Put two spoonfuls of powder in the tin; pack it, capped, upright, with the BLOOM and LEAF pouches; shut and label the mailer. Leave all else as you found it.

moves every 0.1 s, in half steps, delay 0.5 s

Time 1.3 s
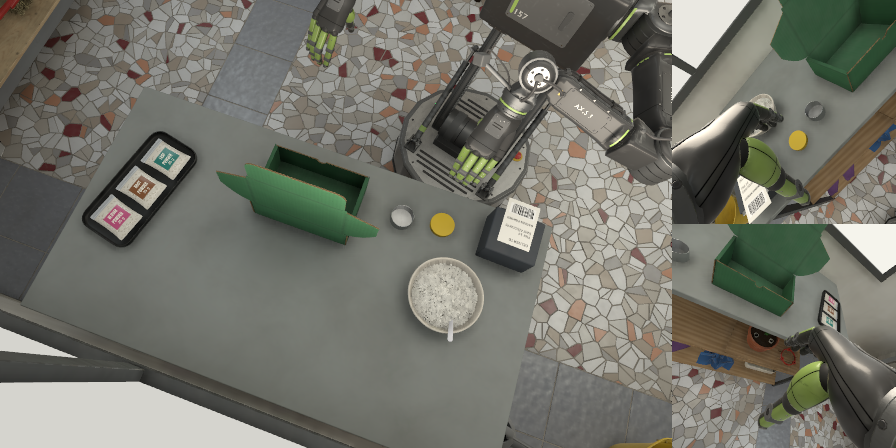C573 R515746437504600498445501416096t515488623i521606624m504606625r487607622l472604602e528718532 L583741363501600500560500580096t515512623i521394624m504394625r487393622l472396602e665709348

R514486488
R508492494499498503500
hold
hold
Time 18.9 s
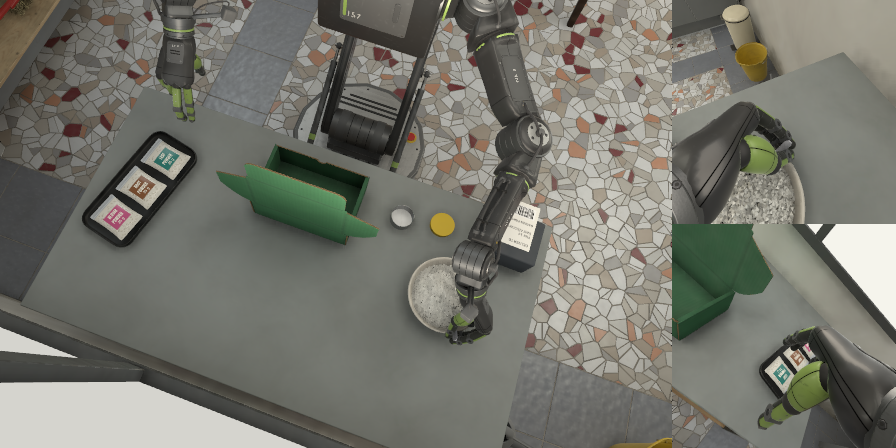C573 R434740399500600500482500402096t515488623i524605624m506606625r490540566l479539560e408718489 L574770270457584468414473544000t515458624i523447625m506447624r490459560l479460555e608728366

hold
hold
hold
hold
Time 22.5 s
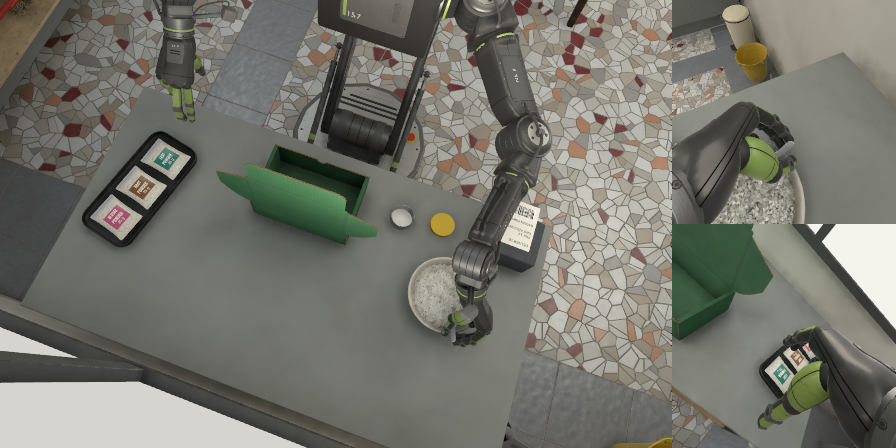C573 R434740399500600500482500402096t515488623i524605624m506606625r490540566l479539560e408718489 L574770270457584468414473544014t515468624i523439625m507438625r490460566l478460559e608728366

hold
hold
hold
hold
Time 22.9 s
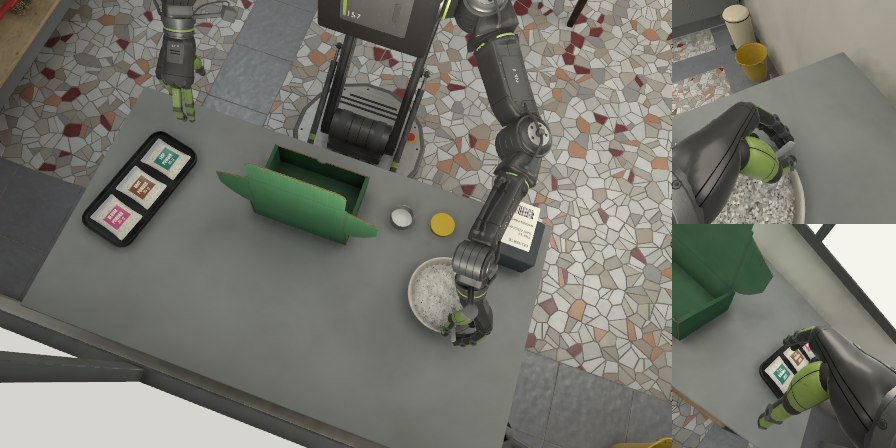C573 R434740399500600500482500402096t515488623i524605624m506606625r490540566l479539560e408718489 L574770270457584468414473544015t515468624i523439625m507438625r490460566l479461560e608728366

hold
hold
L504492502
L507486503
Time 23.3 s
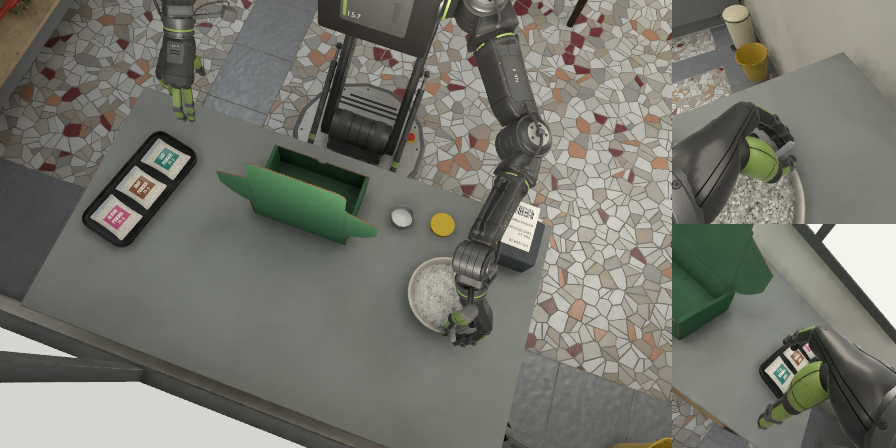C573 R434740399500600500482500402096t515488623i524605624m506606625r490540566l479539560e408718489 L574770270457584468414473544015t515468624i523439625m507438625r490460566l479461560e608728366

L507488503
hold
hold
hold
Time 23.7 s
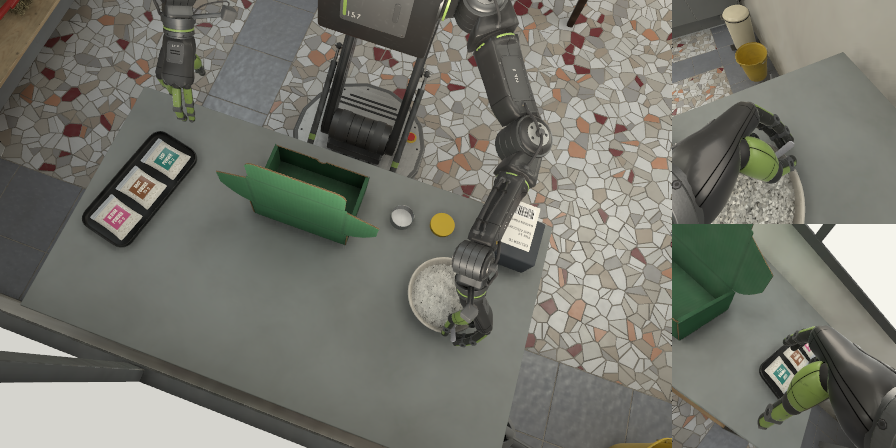C573 R434740399500600500482500402096t515488623i524605624m506606625r490540566l479539560e408718489 L574770270457584468414473544015t515468624i523439625m507438625r490460566l479461560e608728366

hold
hold
hold
hold
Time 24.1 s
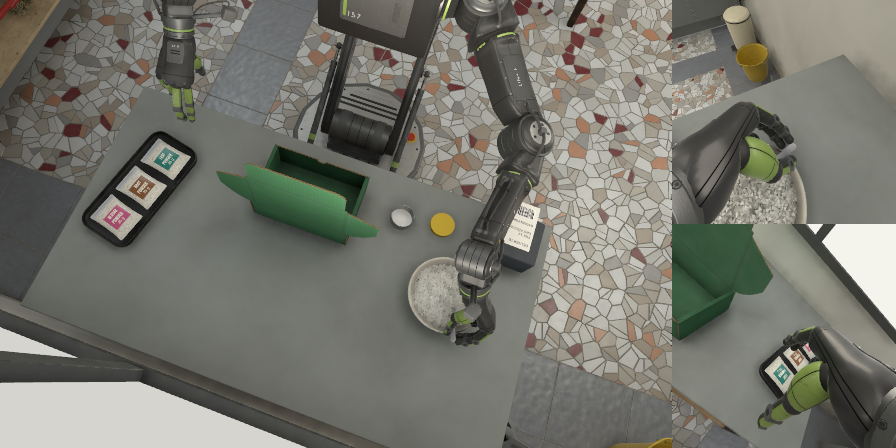C573 R434740399500600500482500402096t515488623i524605624m506606625r490540566l479539560e408718489 L575769270457584468414473543015t515468624i523439625m507438625r490460566l479461560e609727366

hold
hold
hold
hold
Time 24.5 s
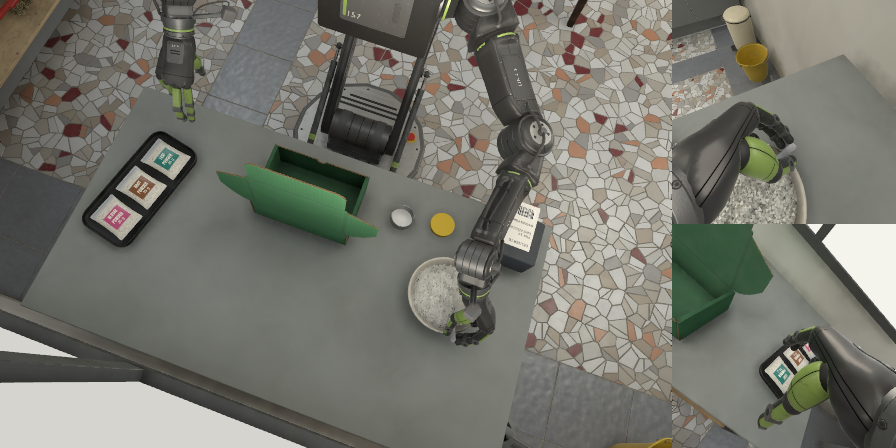C573 R434740399500600500482500402096t515488623i524605624m506606625r490540566l479539560e408718489 L575769270457584468414473543015t515468624i523439625m507438625r490460566l479461560e609727366

Lt500496500i501504500m500505500
hold
Lt500496500i500504500m500505500
Lt500496500i500505500m500506500
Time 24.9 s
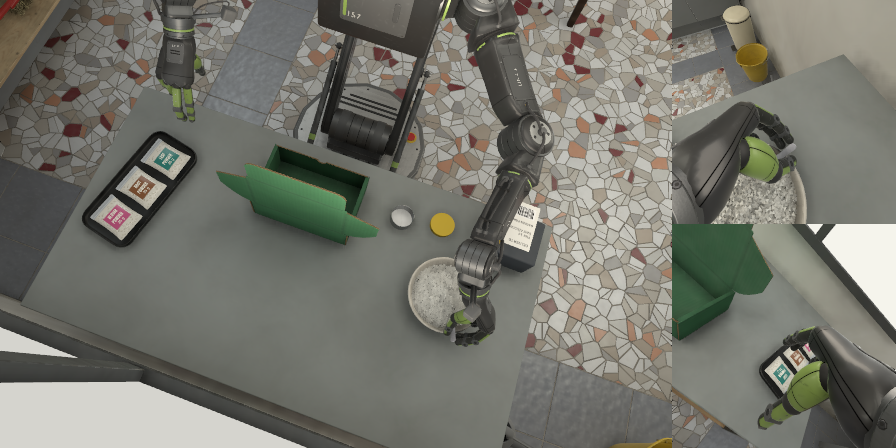C573 R434740399500600500482500402096t515488623i524605624m506606625r490540566l479539560e408718489 L575769270457584468414473544015t515468624i523439625m507438625r490460566l479461560e609727366

Li500505500m500505500
Lt500496500i500505500m500506500
Lt500499500i500503500m500501499
Lt501495498i499501499m499502498r500500499l500500499
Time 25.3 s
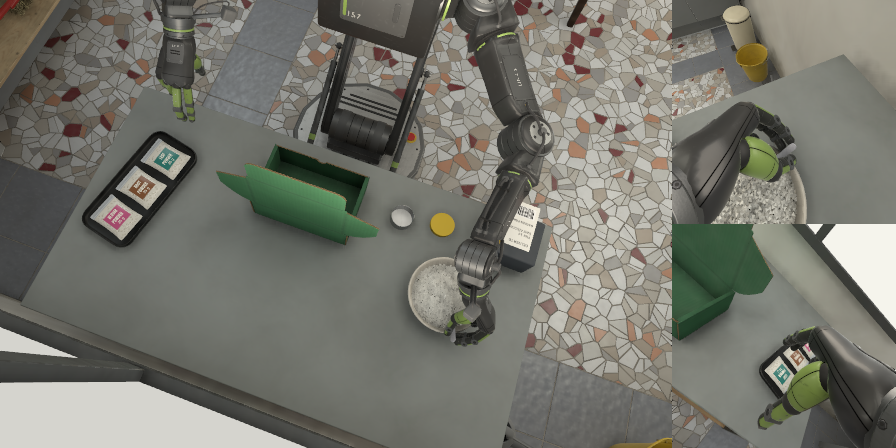C573 R434740399500600500482500402096t515488623i524605624m506606625r490540566l479539560e408718489 L575769270457584468414473544009t515466624i524441625m507442626r490460566l479461560e609727366

Lt501494498i499501499m499502498r500500497l500500497
Lt501492498i499503499m500504499l501500497
Lt500494498m500504499r500500497
Lr500500497l501499498
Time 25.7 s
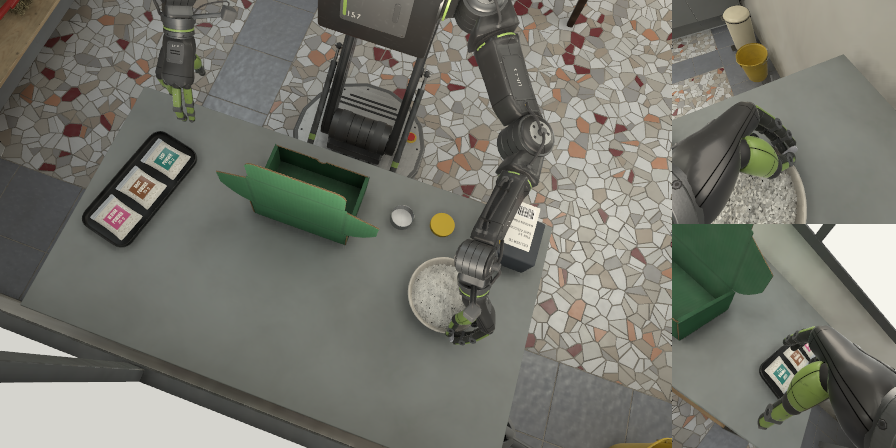C573 R434740399500600500482500402096t515488623i524605624m506606625r490540566l479539560e408718489 L575769270457584468414473544001t515463625i524446626m507447626r490460566l479461560e609727366

Ll500499498
Lr500499497
hold
Ll500499499
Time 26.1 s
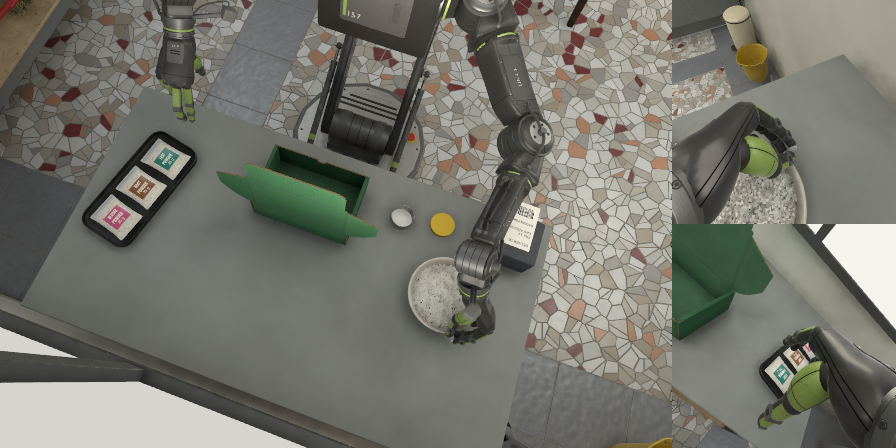C573 R434740399500600500482500402096t515488623i524605624m506606625r490540566l479539560e408718489 L575769270457584468414473544001t515462624i524446625m506447625r490460564l479461557e609727366

hold
hold
hold
hold
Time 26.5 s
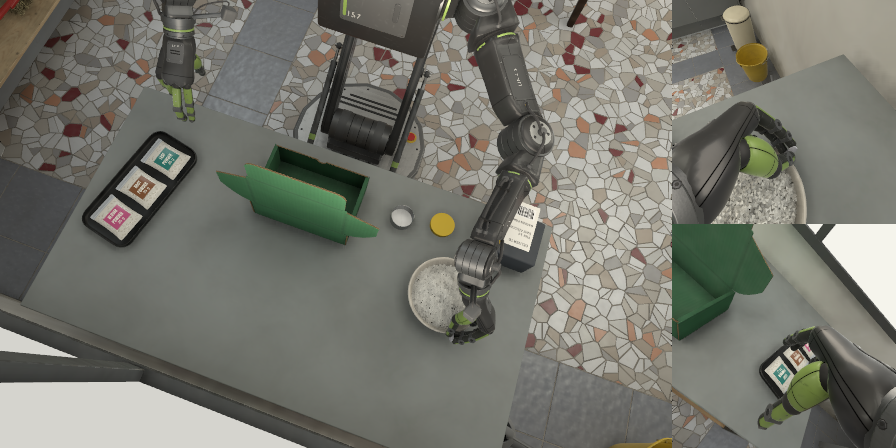C573 R434740399500600500482500402096t515488623i524605624m506606625r490540566l479539560e408718489 L575769270457584468414473544000t515462624i524447626m506448626r490460560l479460555e609727366

hold
hold
hold
hold
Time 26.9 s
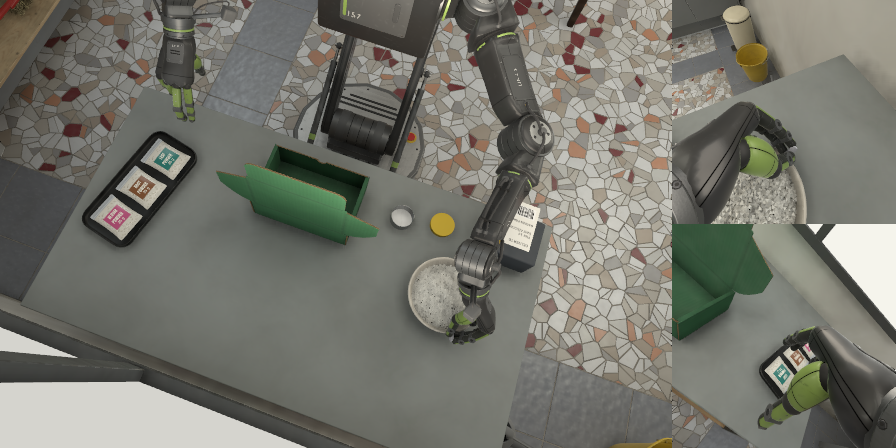C573 R434740399500600500482500402096t515488623i524605624m506606625r490540566l479539560e408718489 L575769270457584468414473544000t515462624i524447626m506448626r490459560l478459554e609727366

hold
hold
hold
hold
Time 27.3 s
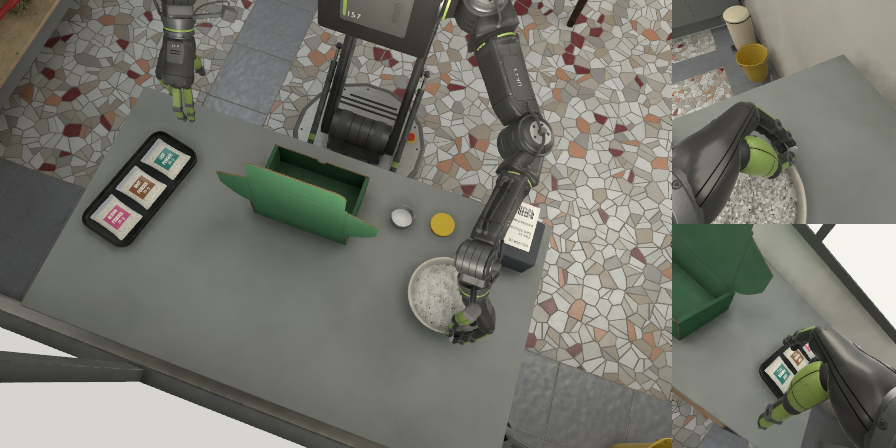C573 R434740399500600500482500402096t515488623i524605624m506606625r490540566l479539560e408718489 L575769270457584468414473544000t515462624i524447626m506448626r490459560l478459554e609727366

hold
hold
hold
hold
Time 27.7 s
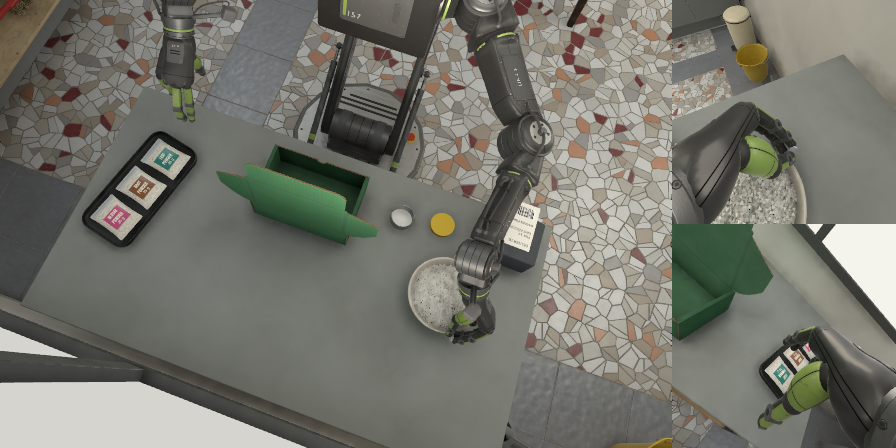C573 R434740399500600500482500402096t515488623i524605624m506606625r490540566l479539560e408718489 L575769270457584468414473544000t515462624i524447626m506448626r490459560l478459554e609727366

hold
hold
hold
hold
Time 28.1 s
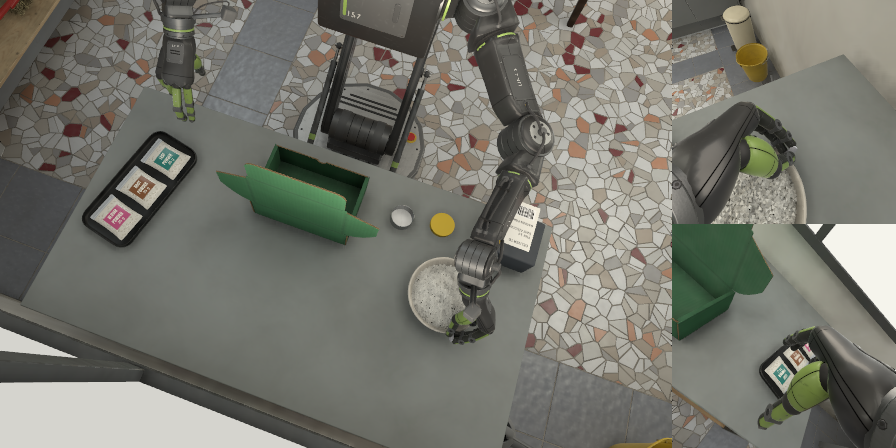C573 R434740399500600500482500402096t515488623i524605624m506606625r490540566l479539560e408718489 L575769270457584468414473544000t515462624i524447626m506448626r490459560l478459554e609727366

hold
L499490491t500492498i499503499r500499499
L495484482t500491497i499504498m500504498r500499498l500500498
L493480478
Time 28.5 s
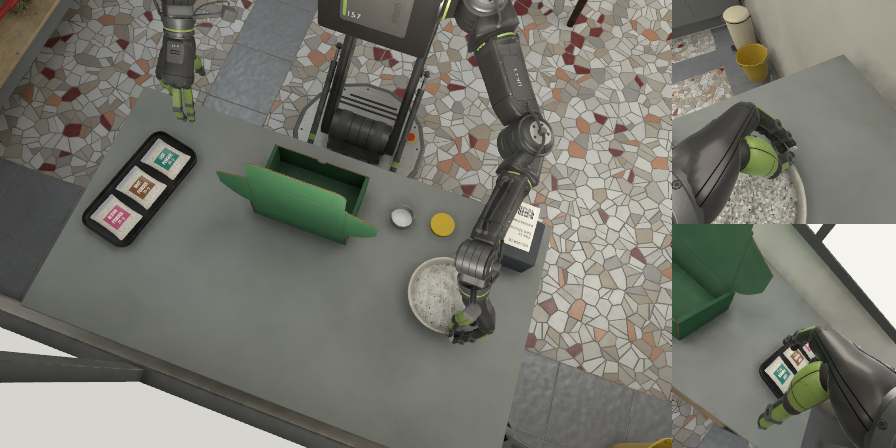C573 R434740399500600500482500402096t515488623i524605624m506606625r490540566l479539560e408718489 L575769270457584468414473544000t515462624i524447626m506448626r490459560l478459554e609727366

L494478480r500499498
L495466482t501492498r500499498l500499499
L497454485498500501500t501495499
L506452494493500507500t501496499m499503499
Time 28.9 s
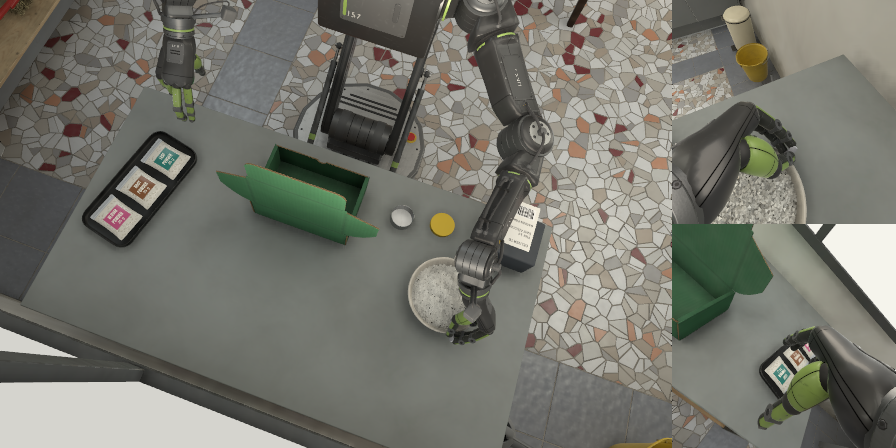C573 R434740399500600500482500402096t515488623i524605624m506606625r490540566l479539560e408718489 L575768270457584468414473543000t515462624i524447626m506448626r490459559l478459554e608727365

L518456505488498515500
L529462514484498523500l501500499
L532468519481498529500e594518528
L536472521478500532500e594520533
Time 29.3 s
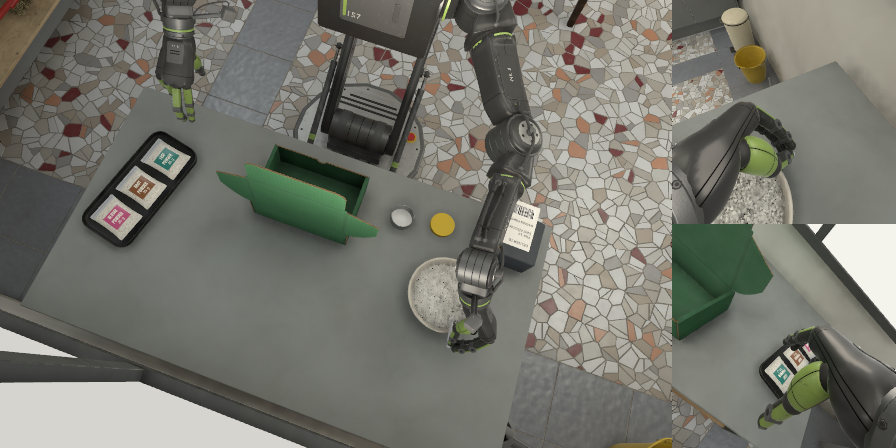C573 R434740399500600500482500402096t515488623i524605624m506606625r490540566l479539560e408718489 L573763265457584468414473544000t514457623i523449624m507450625r490458557l478459552e600723363

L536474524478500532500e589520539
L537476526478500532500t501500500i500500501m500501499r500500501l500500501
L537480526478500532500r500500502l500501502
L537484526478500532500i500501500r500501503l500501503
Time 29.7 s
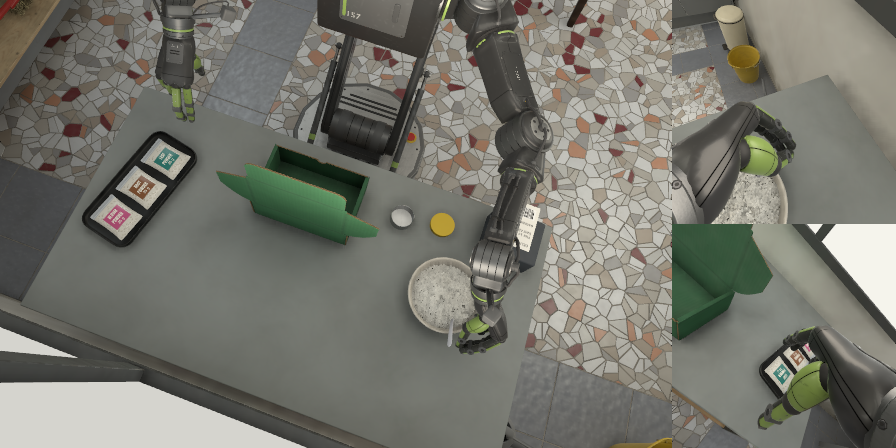C573 R434740399500600500482500402096t515488623i524605624m506606625r490540566l479539560e408718489 L575754265449577461417468545000t515458623i523449624m506450625r490457556l478458551e609722365

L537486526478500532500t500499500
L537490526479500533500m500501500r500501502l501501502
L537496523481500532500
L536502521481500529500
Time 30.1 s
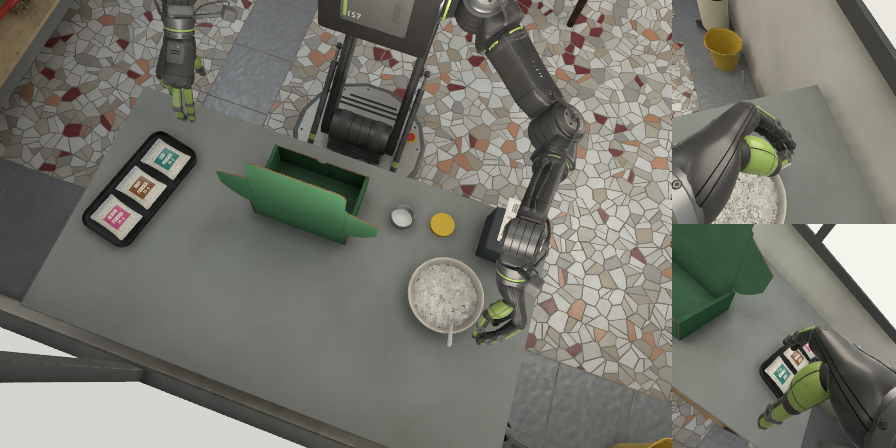C573 R434740399500600500482500402096t515488623i524605624m506606625r490540566l479539560e408718489 L583748269432553449426456551000t515458623i523448625m506450625r490457556l478458551e632728376

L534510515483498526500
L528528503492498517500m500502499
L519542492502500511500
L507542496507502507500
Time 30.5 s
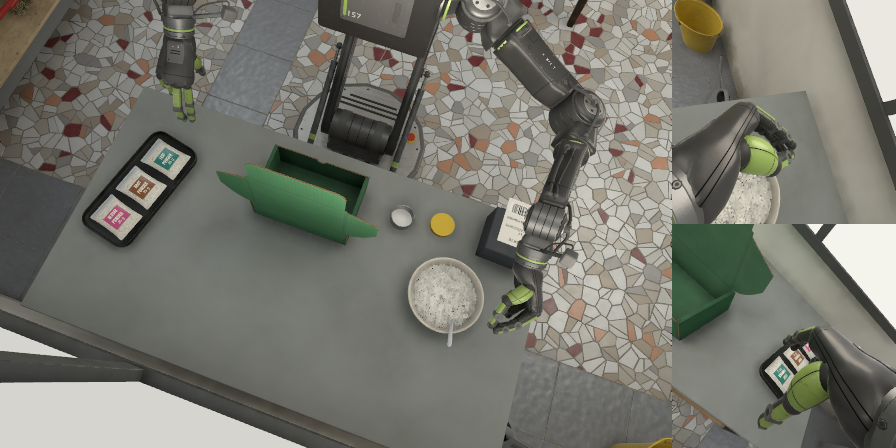C573 R434740399500600500482500402096t515488623i524605624m506606625r490540566l479539560e408718489 L590745274424530443436449558000t515459624i524449625m506450625r490458559l478459554e642730384

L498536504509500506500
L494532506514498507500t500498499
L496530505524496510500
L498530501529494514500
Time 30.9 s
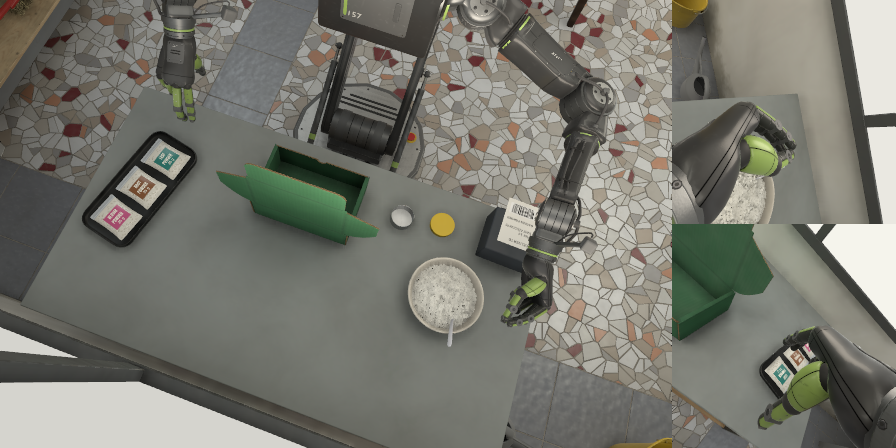C573 R434740399500600500482500402096t515488623i524605624m506606625r490540566l479539560e408718488 L597747276421510440445444563000t515459624i524449625m506450625r490459560l479460554e649732391

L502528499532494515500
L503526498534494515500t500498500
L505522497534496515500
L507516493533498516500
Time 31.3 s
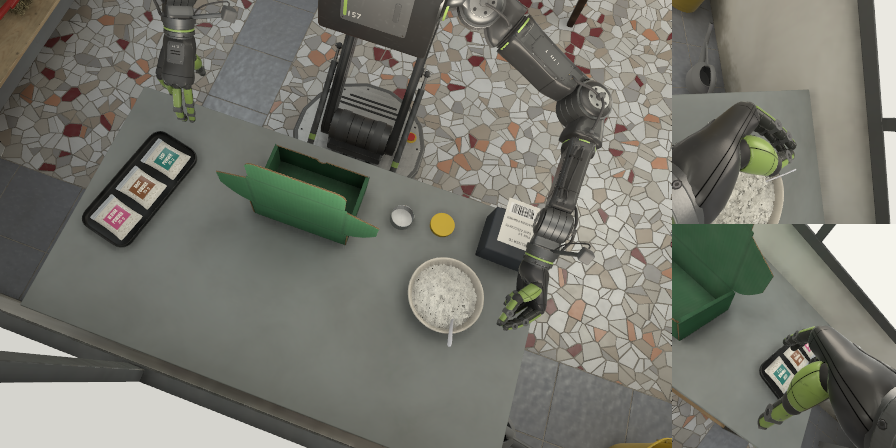C573 R434740399500600500482500402096t515488623i524605624m506606625r490540566l479539560e408718488 L597756276420510440449437558000t515459624i524449625m506450625r490459560l479460554e647734391

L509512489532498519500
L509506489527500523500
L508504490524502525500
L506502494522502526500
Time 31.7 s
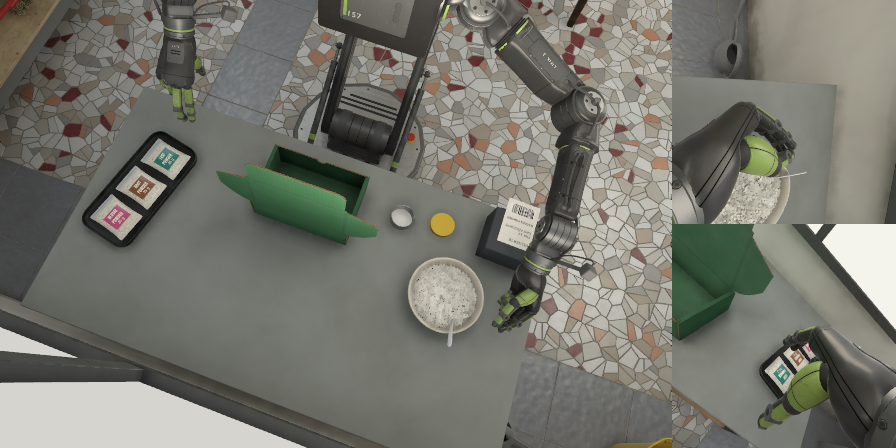C573 R434740399500600500482500402096t515488623i524605624m506606625r490540566l479539560e408718488 L598763275422516440454420539000t515459623i524449625m506450625r490459560l479460554e644735388

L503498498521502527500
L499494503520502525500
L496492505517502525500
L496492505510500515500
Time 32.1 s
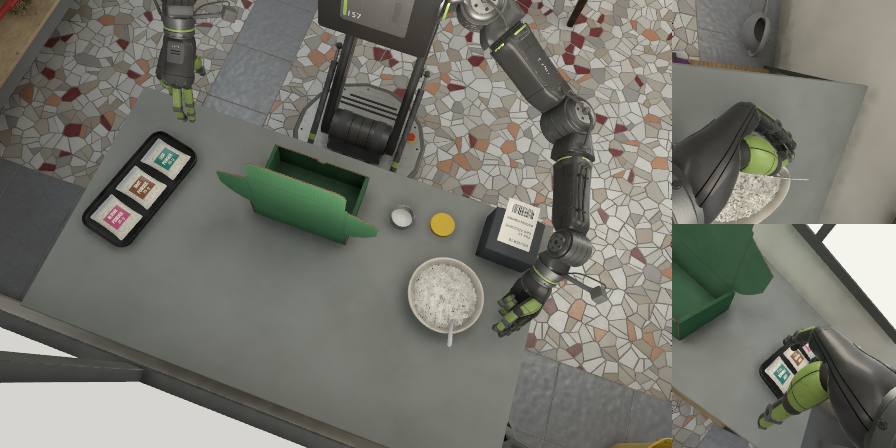C573 R434740399500600500482500402096t515488623i524605624m506606625r490540566l479539560e408718488 L599766273420518443466408518000t515459624i524448625m506450625r490459560l479460554e637736382

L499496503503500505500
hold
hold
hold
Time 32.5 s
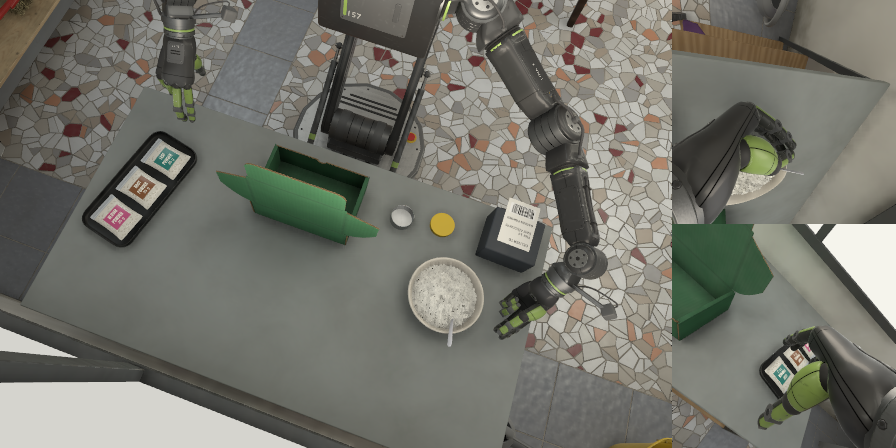C573 R434740399500600500482500402096t515488623i524605624m506606625r490540566l479539560e408718489 L600766272416510446486401503000t515459624i524448625m506450625r490459560l479460554e629735376

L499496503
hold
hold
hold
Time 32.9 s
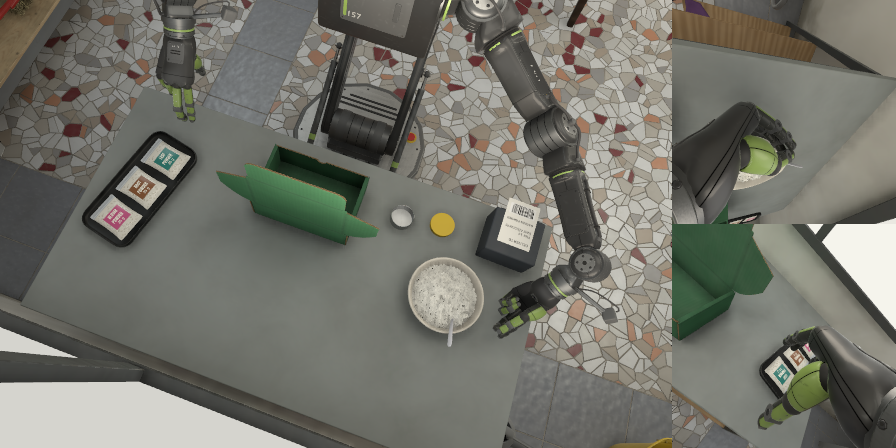C573 R434740399500600500482500402096t515488623i524605624m506606625r490540566l479539560e408718489 L599765272415507447493400499000t515459624i524448625m506450625r490459560l479460554e627734374

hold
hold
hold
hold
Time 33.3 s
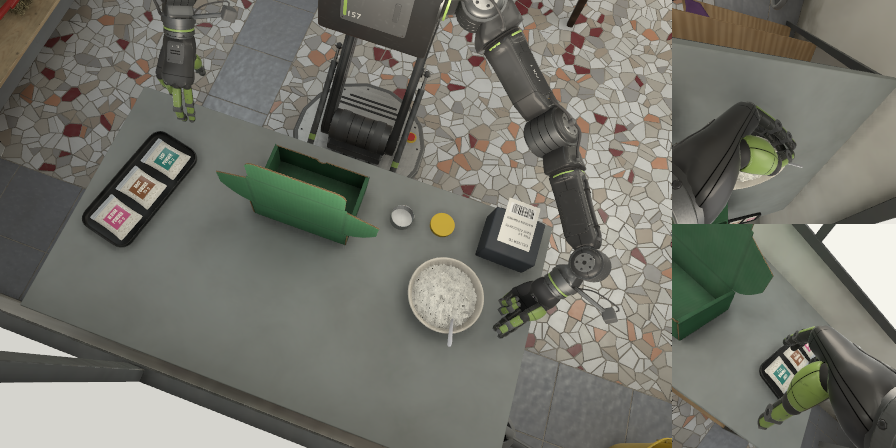C573 R434740399500600500482500402096t515488623i524605624m506606625r490540566l479539560e408718489 L599765272415507447492400499000t515459624i524448625m506450625r490459560l479460554e627734374

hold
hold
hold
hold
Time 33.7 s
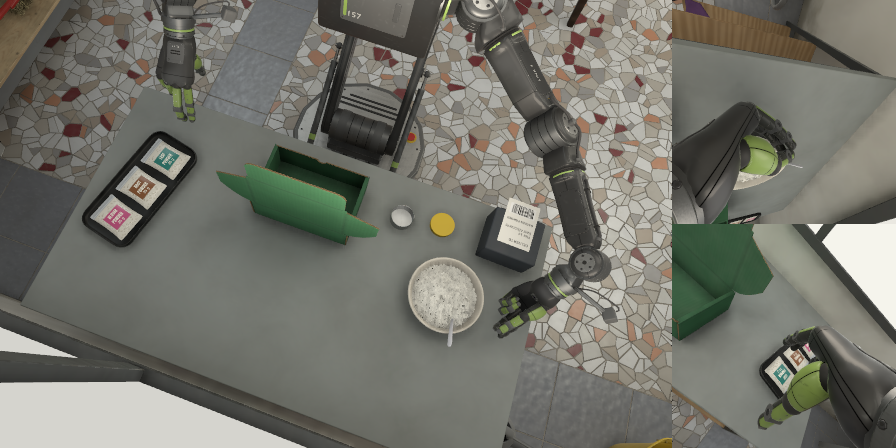C573 R434740399500600500482500402096t515488623i524605624m506606625r490540566l479539560e408718489 L599765272415507447492400499000t515459624i524448625m506450625r490459560l479460554e627734374

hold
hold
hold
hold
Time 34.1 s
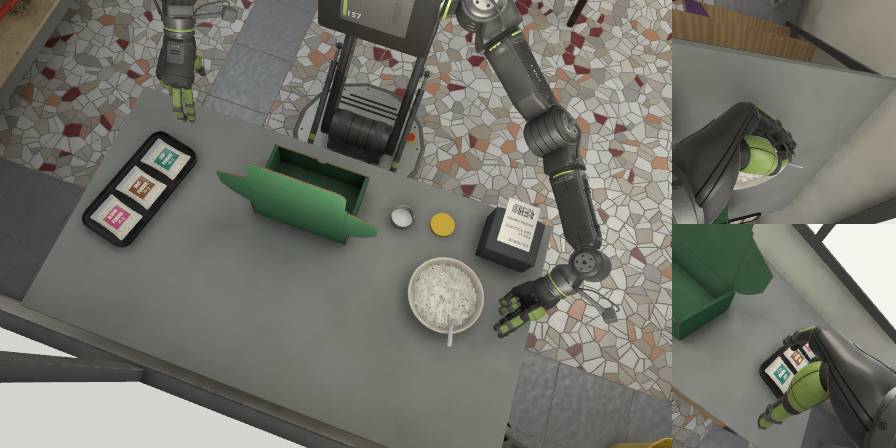C573 R434740399500600500482500402096t515488623i524605624m506606625r490540566l479539560e408718489 L599765272415507447492400499000t515459624i524448625m506450625r490459560l479460554e627734374

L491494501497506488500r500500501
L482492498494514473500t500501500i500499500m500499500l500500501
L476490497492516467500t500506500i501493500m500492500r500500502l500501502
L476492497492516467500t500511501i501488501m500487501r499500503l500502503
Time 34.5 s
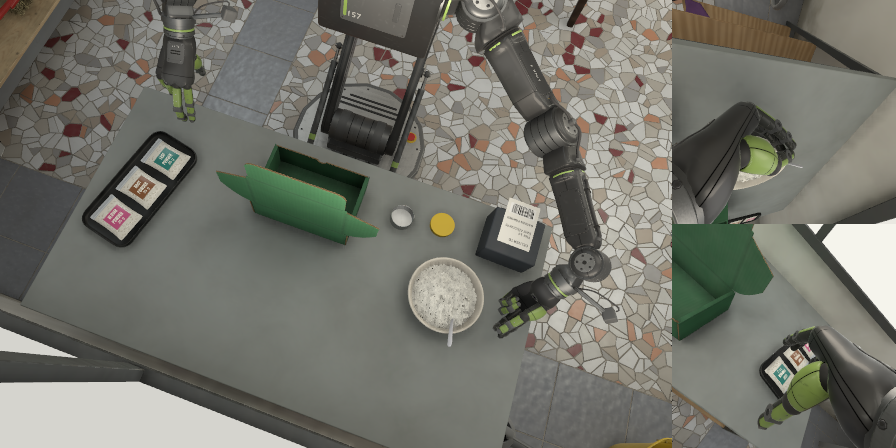C573 R434740399500600500482500402096t515488623i524605624m506606625r490540566l479539560e408718489 L599765272415507447492400499000t515459624i524448625m506450625r490459560l479460554e627734374

L476492497492516467500t500511500i500489500m500487500r499499503l501502503
L476490497490516468500r500500502l500500502e488478486
L476490497492516470500t500503500m500497500r500500502
L477492498493516468500l500499501
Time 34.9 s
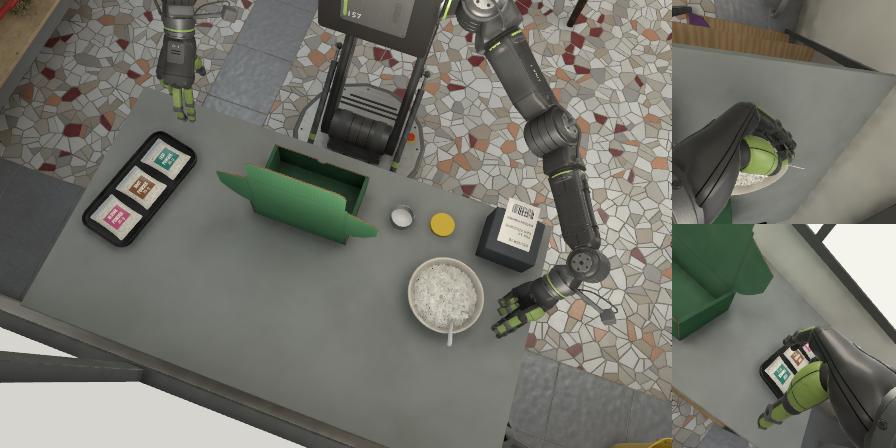C573 R434740399500600500482500402096t515488623i524605624m506606625r490540566l479539560e408718489 L597765272414514451483401502000t515459624i524448625m506450625r490459561l479460555e626732373

L474492498492516467500
L474492498492516467500r500501501
L474490498490516468500
L474490498490516468500r500501501
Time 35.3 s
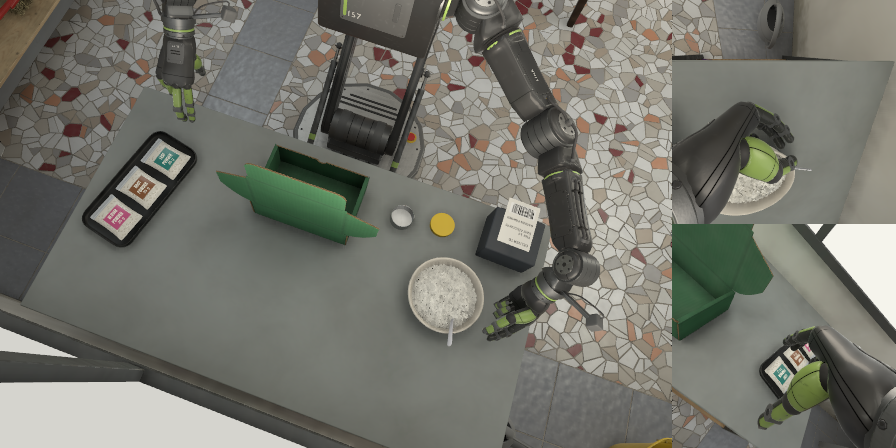C573 R434740399500600500482500402096t515488623i524605624m506606625r490540566l479539560e408718489 L592764271414532460460409511018t515469624i524437625m506436625r490458564l479462558e623729371

L474492498493516468500
L474494498493516468500
L474492498490516468500
L473492499490516468500
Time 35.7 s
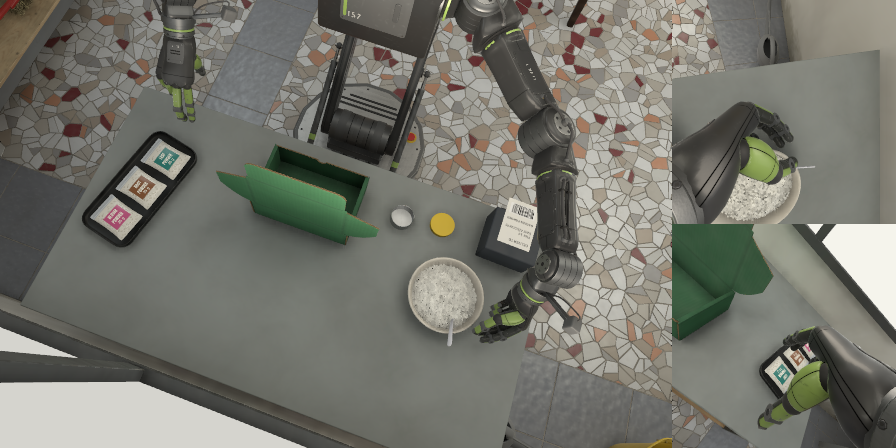C573 R434740399500600500482500402096t515488623i524605624m506606625r490540566l479539560e408718489 L588764271420550468442422522019t515471624i524436625m506436625r490459565l479461559e619725369

L473492499493516468500
L474492498493514471500
L486496500495508482500
hold
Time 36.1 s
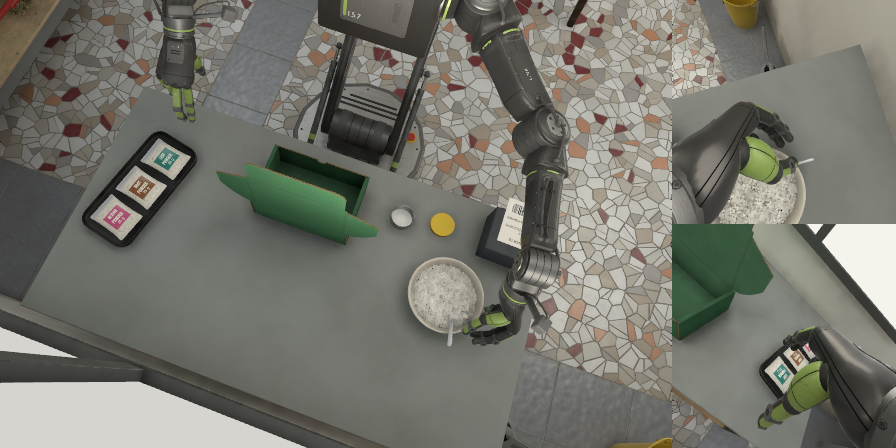C573 R434740399500600500482500402096t515488623i524605624m506606625r490540566l479539560e408718489 L582763270430567474429439534019t515471624i524436625m506436625r490460566l479461559e615723367

L504498502499500498500
hold
L501498502
hold
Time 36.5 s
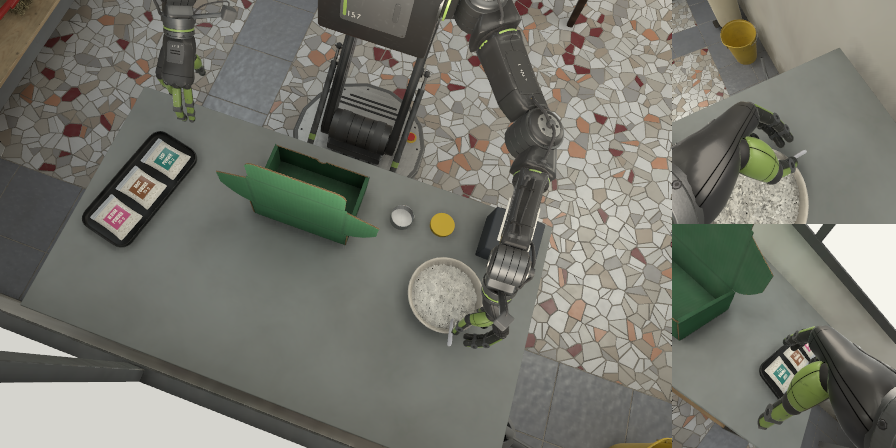C573 R434740399500600500482500402096t515488623i524605624m506606625r490540566l479539560e408718489 L577762270444580477422459546019t515471624i524436625m506436625r490460566l479461559e610721365

hold
hold
L499498503
hold
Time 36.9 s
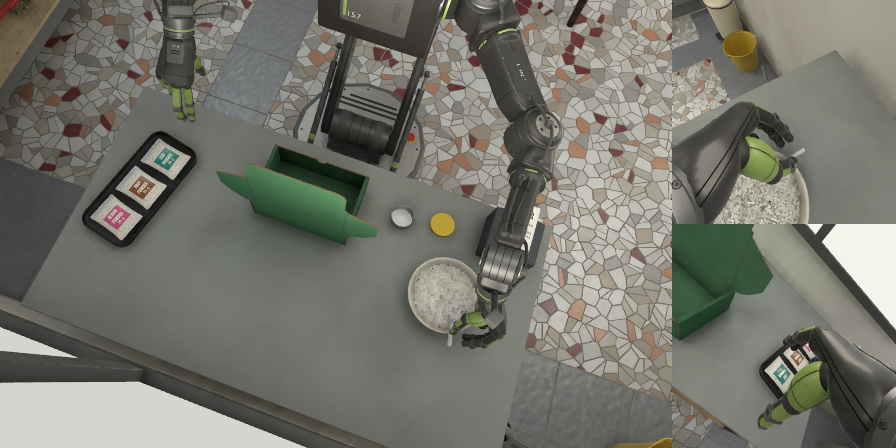C573 R434740399500600500482500402096t515488623i524605624m506606625r490540566l479539560e408718489 L577763270447581476421462548019t515471624i524436625m506436625r490460566l479461559e610721365

hold
hold
hold
hold
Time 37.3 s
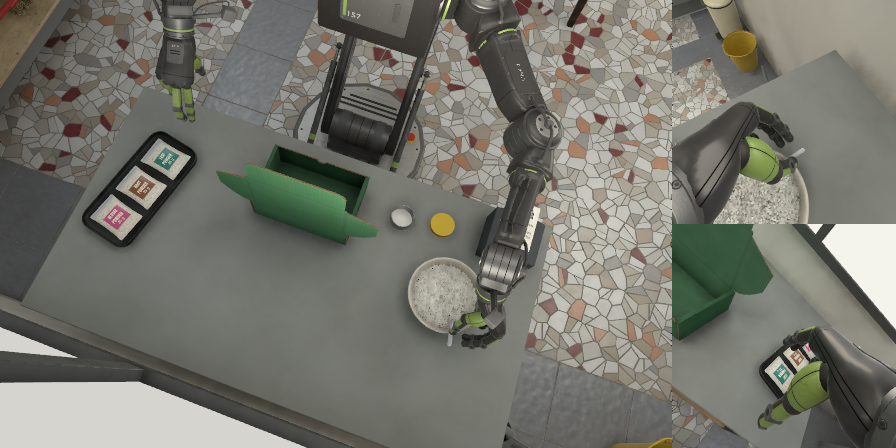C573 R434740399500600500482500402096t515488623i524605624m506606625r490540566l479539560e408718489 L577763270447581476421462548019t515471624i524436625m506436625r490460566l479461559e610721365

hold
hold
hold
hold
